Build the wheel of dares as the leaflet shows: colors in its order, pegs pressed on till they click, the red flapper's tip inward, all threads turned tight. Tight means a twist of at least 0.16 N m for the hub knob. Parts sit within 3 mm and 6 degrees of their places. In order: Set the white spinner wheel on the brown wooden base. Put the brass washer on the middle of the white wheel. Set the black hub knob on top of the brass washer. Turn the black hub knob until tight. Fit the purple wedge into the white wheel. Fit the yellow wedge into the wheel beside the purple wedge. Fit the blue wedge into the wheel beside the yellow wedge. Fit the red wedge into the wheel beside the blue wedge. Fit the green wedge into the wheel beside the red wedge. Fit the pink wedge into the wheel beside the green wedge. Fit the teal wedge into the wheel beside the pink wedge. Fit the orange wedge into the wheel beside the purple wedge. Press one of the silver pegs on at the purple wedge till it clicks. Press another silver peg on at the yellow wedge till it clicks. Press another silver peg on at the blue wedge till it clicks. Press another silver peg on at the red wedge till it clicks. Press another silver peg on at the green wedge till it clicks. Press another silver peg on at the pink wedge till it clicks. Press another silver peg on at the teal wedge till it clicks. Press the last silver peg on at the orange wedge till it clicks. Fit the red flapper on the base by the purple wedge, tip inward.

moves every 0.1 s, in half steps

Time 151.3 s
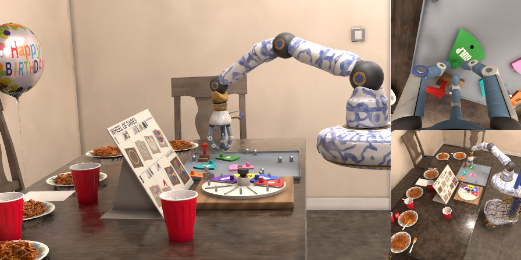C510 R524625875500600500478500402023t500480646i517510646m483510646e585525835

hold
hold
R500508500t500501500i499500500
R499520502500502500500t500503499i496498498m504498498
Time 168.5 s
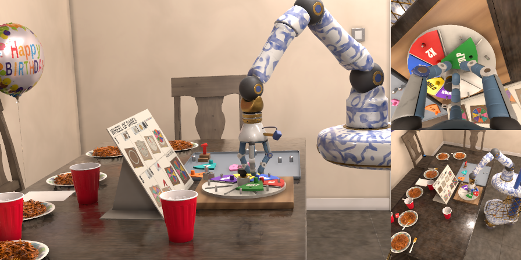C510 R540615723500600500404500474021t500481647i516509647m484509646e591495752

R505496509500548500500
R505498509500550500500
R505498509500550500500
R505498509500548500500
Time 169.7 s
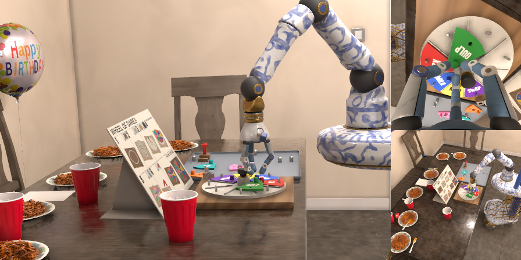C510 R542615726500600500405500532023t500480647i517510647m483510646e594494749

R500532500
R500522500
R500514500
R500510500
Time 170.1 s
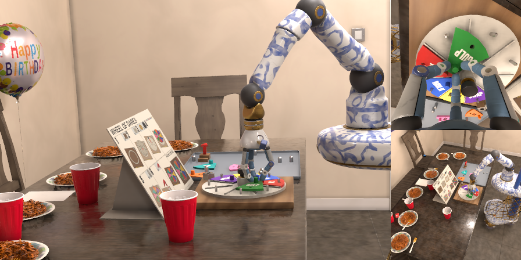C510 R541621726500600500405500532023t500480647i517510647m483510646e592497748

hold
hold
Rt500503500i497499500m502499500
Rt500505500i496497500m504498500
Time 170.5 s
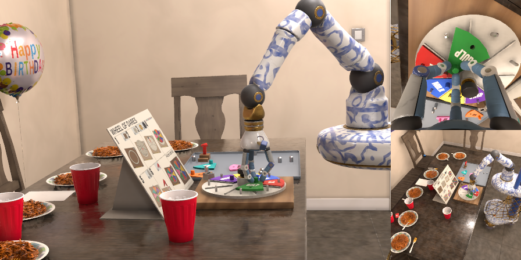C510 R541622726500600500405500532021t500482647i516509647m483509646e592498748

Rt500505500i496497500
Rt500505500i495497500m504498500
Rt500505500i495497500m504498500
Rt500504500m504498500
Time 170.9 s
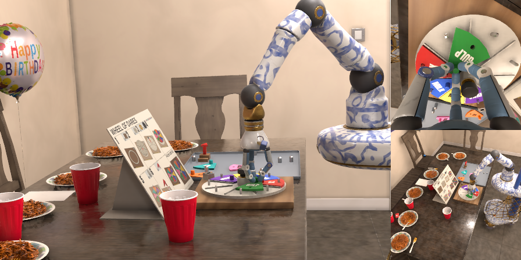C510 R541622726500600500405500532011t500487647i512506647m487508647e592498748

Rt500503498i495497497m504497498
Rt500510494i486492491m513492492
Rt500516490i479488485m520488486
Rt500517490i478488485m521488485
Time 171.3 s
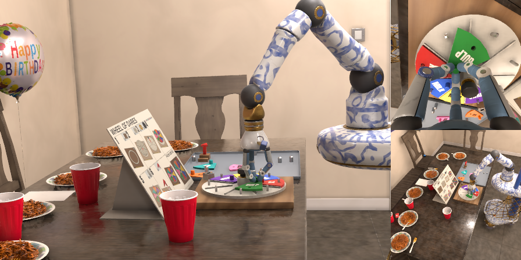C510 R541622726500600500405500532008t500489646i510505646m489506646e592498748

Rt500517490i478488484m522488485
Rt500517490
Rm522488484
hold
R500494500
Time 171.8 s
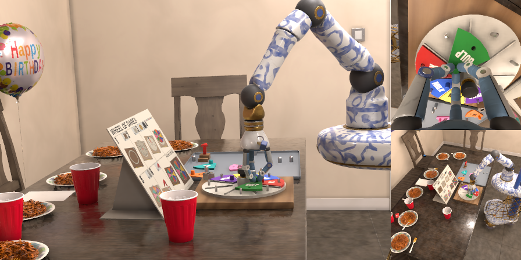C510 R541622726500600500405500532007t500489646i510505646m489506646e592498748

R500490500
R500484500
R500482500
R500482500
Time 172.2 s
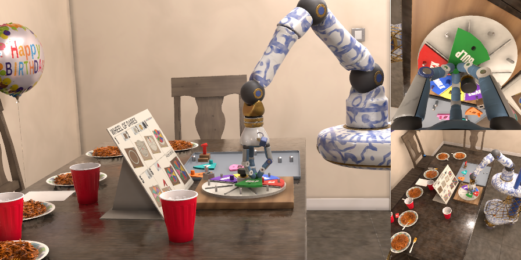C510 R541618726500600500405500532007t500489646i510505646m489506646e593496748

R500484500500498500500
R501490498498488499500
R501494498498476499500
R499498497497460501500
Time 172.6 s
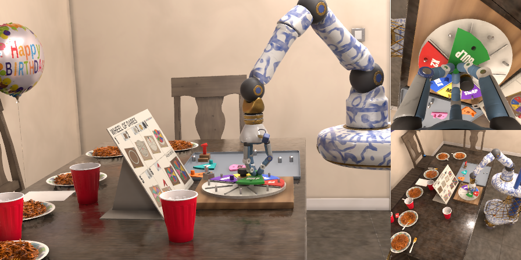C510 R541617726500600499402500519007t500489646i510505646m489506646e593495750

R498498495497450503500
R498498495497442503500
R498500495497436503500
R498500495496434505500
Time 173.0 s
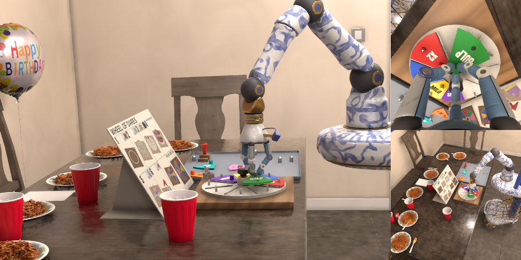C510 R541617725499600497402499481007t500489646i510505646m489506646e591495754

R500500496496434505500
R500498496497438503500
R498498495497444503500
R498500495498456504500
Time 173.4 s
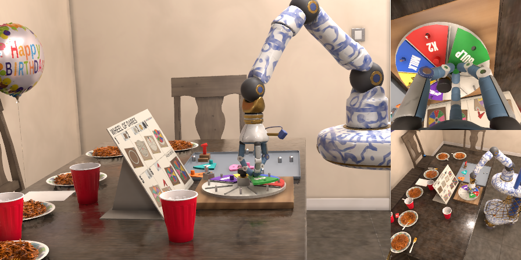C510 R541617723498600494423495436007t500489646i510505646m489506646e589495759

R499502497498468504500
R501502498499482502500
hold
R500500500
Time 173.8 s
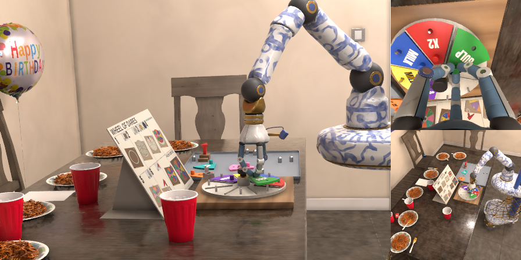C510 R541617723498600493431494428007t500489646i510505646m489506646e588495760

hold
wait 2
R502502501
R502506501501500498500
R502508501
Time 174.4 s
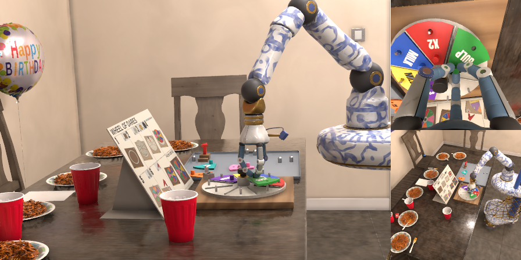C510 R541618723498600493431494428007t500489646i510505646m489506646e587496760

R502510501
R502512501
R500512500
R501512498
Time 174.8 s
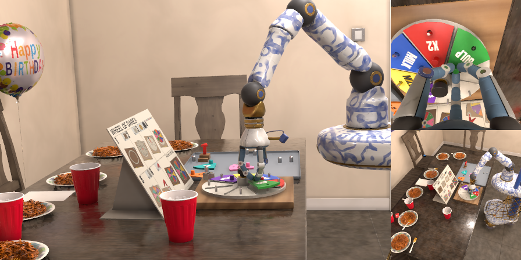C510 R541620723499600494431495428007t500489646i510505646m489506646e586497759

R501512498
R501512498
R500510500
R500508500
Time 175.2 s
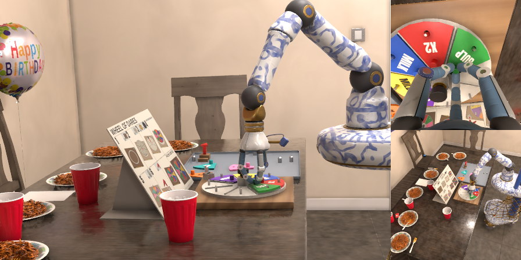C510 R541623723499600494431495428007t500489646i510505646m489506646e585498758

R499506502
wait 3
Rt500509496i488493493m512493493
Rt500499500i499500500m501500500
Ri501500500m499500500
Rt500499500i501501500m499501500
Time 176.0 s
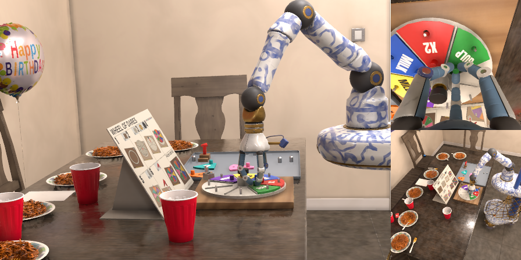C510 R541624723499600494431495428011t500487646i511506647m487507646e585499758

Rt500499499i501501499m499501499
Rt500498499i502501499m498501499
Rt500496500i504502500m497502500
R500500500
Rt500497501i503502501
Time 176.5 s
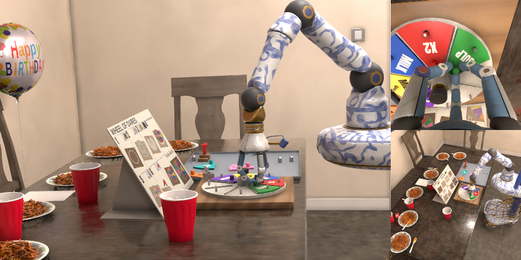C510 R541624723499600494431495428018t500483646i515508646m484509646e585499758

hold
Rt500498500
Rt500499500i501501500
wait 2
R500496500
R500490500
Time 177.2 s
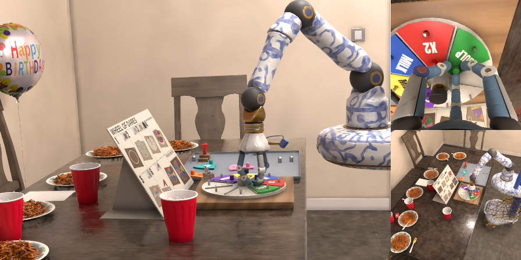C510 R541624723499600494431495428022t500481646i517510647m484509646e585499758

R502484501
R501476503t500499500m499500500
R501460507
R500446520500502500500
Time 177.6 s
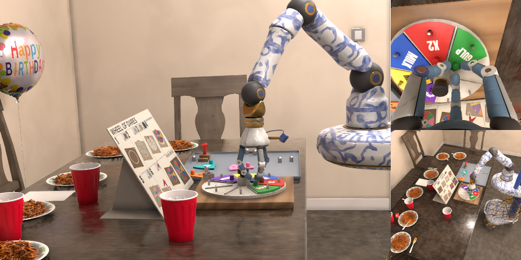C510 R541618723499600493431494428023t500480646i517510647m483510646e587496760

R502444554501516498500
R502450587501532498500
R503464609502552496500
R504478621501568494500
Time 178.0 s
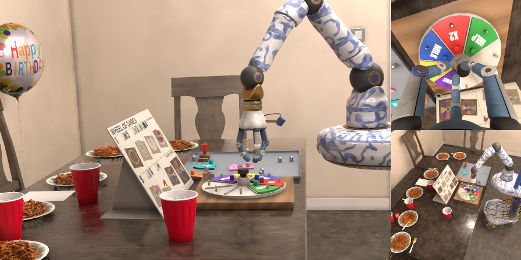C510 R542608740498600494416495446023t500480646i517510647m483510646e595487769

R503490623501578494500
R504496621503584495500
R504500616503588495500
R504500610503588495500
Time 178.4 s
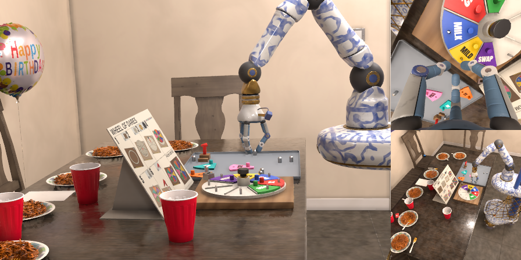C510 R543606765499600495400499504023t500480646i517510647m483509646e598483776

R503500609503586495500
R503500607504586495500
R503500609503586497500
R502500611503586497500
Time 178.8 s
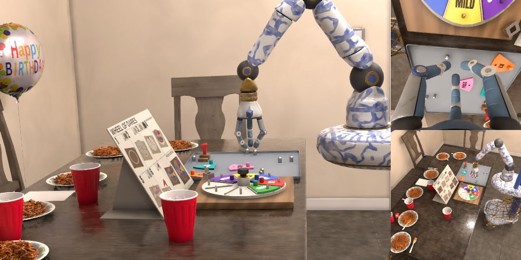C510 R544606789499600497423501564023t500480646i517510647m483509646e599483781

R503502618503584497500
R504508621503582497500
R504534605503572499500
R501558589503560499500
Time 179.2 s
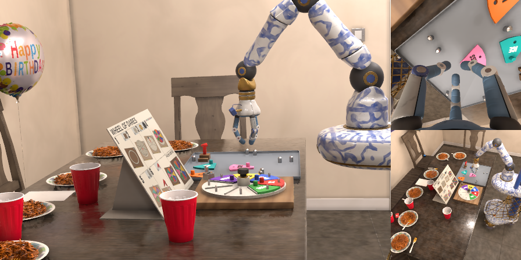C510 R546609813500600498472501596023t500480646i517510647m483510646e594486787

R500568566503540499500
R502564549502522501500
R502552529502508501500
R501540516502502501500
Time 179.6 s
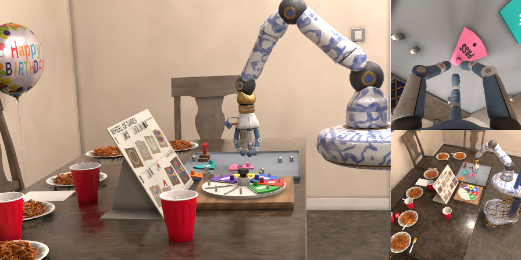C510 R546623825501600499493501600023t500480646i517510647m483510646e585495794

R500522504
hold
hold
hold
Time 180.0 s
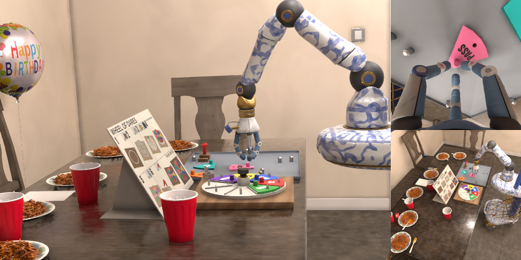C510 R546626825500600500493500600023t500480646i517510647m483510646e583497795

R496508500t500501500i498499499m501500500
R493518501t500505498i493496497m506497498
R495522502t500501500i498499499m501500500
R497520501t500504499i495497498m505497498
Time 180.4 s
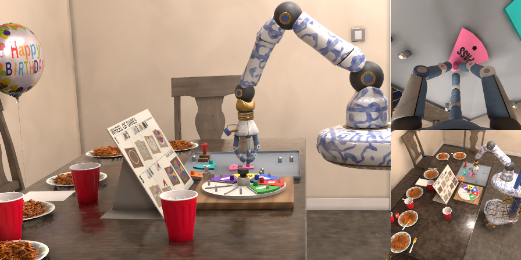C510 R545628826500600500493500600017t500483645i513508645m485508645e581499795

R500514500t500498502i504502502m498501502
R500510500t500498501
hold
Rm498501500
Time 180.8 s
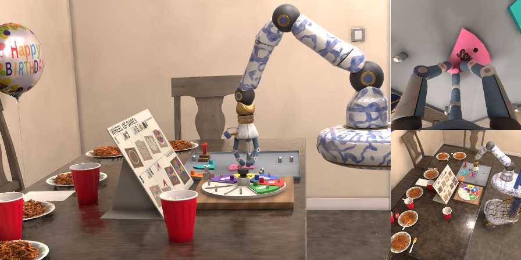C510 R545631826500600500493500600020t500482647i515509646m485509647e580501796

Rt500503500i498499500m503498500
Rt500505500i496498500m505497500
Rt500505500i495497500
Rt500505500i495497500m505497500
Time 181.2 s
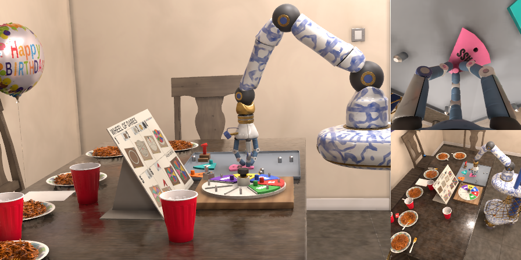C510 R545631826500600500493500600013t500485647i513508647m488507647e580501796

Rt500503500i497498500m502499499
Rt500505497i493496496m508495495
Rt500510494i487493492m514492491
Rt500512493i485491490m516490489
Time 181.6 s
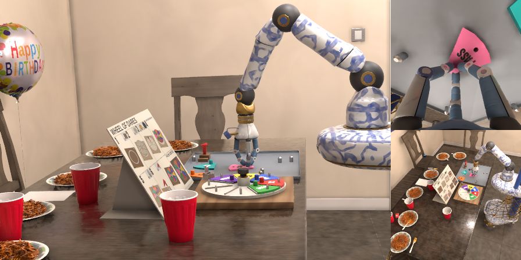C510 R545631826500600500493500600009t500487646i511506646m489506646e580501796

Ri485492490m516491489
Rt500512494
Rm516491490
hold
hold
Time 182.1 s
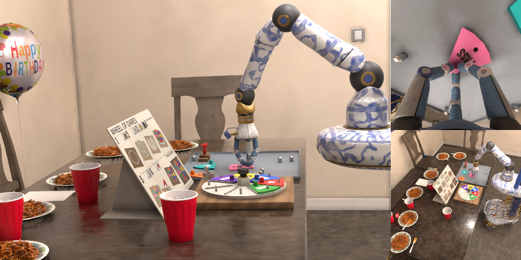C510 R545631826500600500493500600008t500488646i510506646m490506646e580501796

R500494500
R500488500
R500484500
R501478498
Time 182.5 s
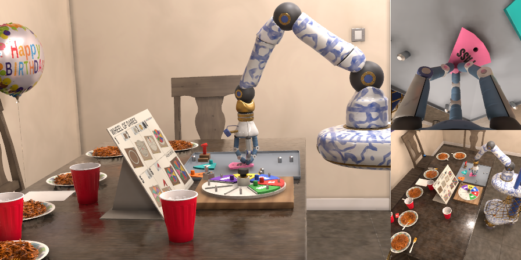C510 R545629826500600500493500600008t500488646i510506646m490506646e581499796

R501462494
R498442486500498500500
R496430461500490500500
R493428433500478500500t500514493i483491489m518489489
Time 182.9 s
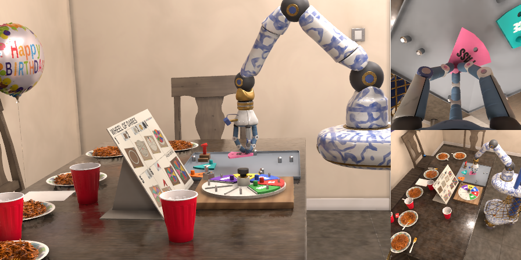C510 R544618822500600500489500599008t500488646i510506646m490506646e587492791

R489432409500464500500t500516491i481489487m520488487
R487442395500452500500t500517490i479488485m522486485
R488466387501444498500m522486484
R487488380501438498500
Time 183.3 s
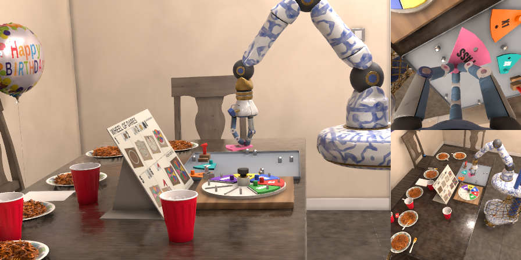C510 R541606797500600501453499588007t500488646i510506646m490506646e595485780

R484500376498434499500
R484500376498432499500t500515492i481490487m520488487
R486500377500432500500t500513493i483491489m517489489
R485500374500432500500t500515492i481490487m520487487
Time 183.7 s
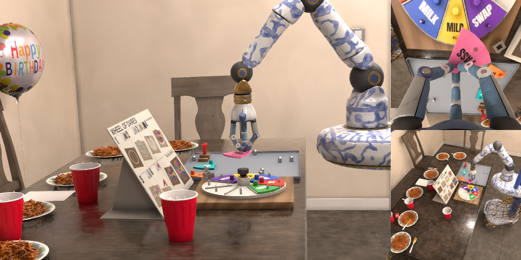C510 R538606770500600501416499554008t500488646i510506646m490506646e596486772

R484498376498432499500t500517490i479488485m522486484
R484498376497434501500
R486500377497442501500
R486500377500448500500t500514492i482490488m519488487
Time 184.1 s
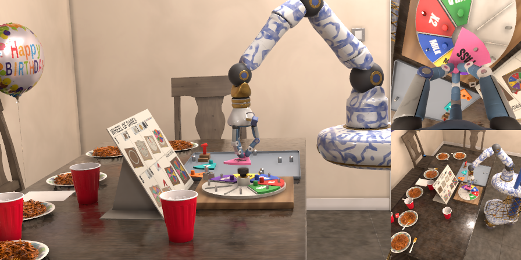C510 R534606744500600501401500511007t500488646i510506646m490506646e593489764

R486506383500456500500t500513493i484492490m517489489
R488512393497466501500t500511494i485493491m515490490
R491526419497482501500t500512493i484492490m516489489
R493540444t500514492i482490488m519488487
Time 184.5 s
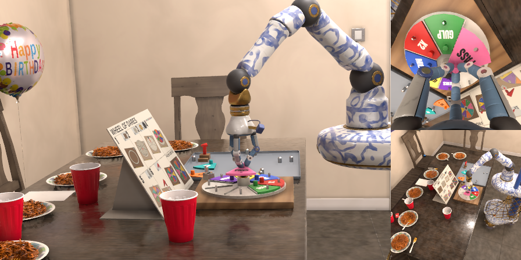C510 R531609725500600501401500490008t500488646i510506646m490506646e589497754

R496544470t500517491i480489486m521487485
R498536490t500517490i479489485m522486484
R500520500
Rt500515492i482490488m519488487
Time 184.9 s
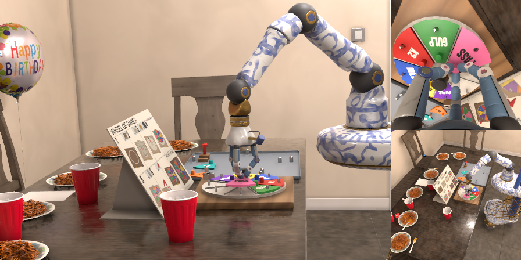C510 R531617721500600500400500490007t500488645i510506646m490506646e586502751

Rt500512494i486493491m515490490
hold
R499500502
R497502501499500502500i485492491
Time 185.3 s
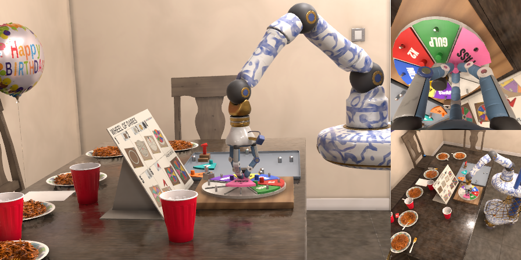C510 R530617721500600500400500490008t500488646i510506646m490506646e586502751

R498506499
R500508500
R500508500
R500510500
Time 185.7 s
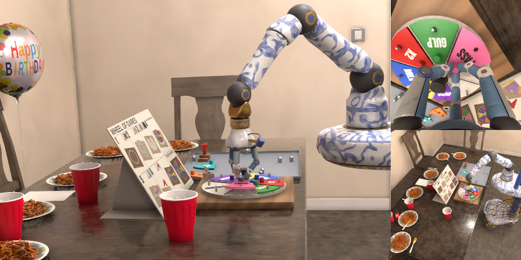C510 R530619721499600500400499490008t500488646i510506646m490506646e585503750

R498512499
R499512497
R501512498
R500512500
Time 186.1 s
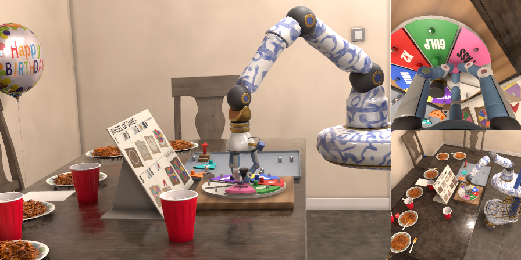C510 R530622720499600500400499490008t500488646i510506646m490506646e584504750

R500510500
R500508500
R501506503
hold
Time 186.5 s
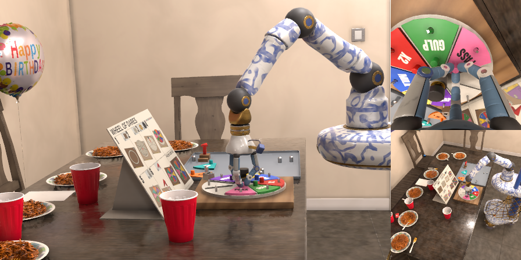C510 R530624720499600500400499490008t500488646i510506646m490506646e583505749

hold
R500500500
hold
Rt500509496i489494494m512492493
Rt500503499i496498498m504497498
Rt500499500i501500500m499500500
Rt500499500i501501500m499501500
Rt500498500i501501500m499501500
Rt500498500i502501500m498501500
Rt500496499i503502499m497502499
Rt500498500i503502500
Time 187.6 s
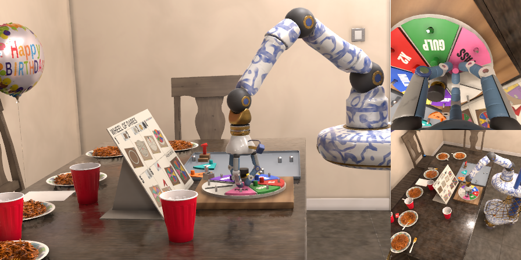C510 R530624721499600500400499490015t500484646i513508646m487508646e583505749

Rt500498500m497502500
Ri502501501
hold
Rt500499500
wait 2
R500494500
